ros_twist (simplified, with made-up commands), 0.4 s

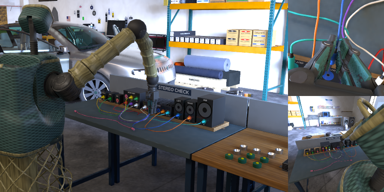R 757 -360 65, -1 0 -100, 19 98 0, 11. Camera -1292 -1556 711, 83 51 -22, 53 -85 1

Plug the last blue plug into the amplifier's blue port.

twist: {linear: {x: 0.020, y: 0.001, z: 0.002}, angular: {x: 0.00, y: 0.00, z: 0.00}}
gripper: {position: 0.000}
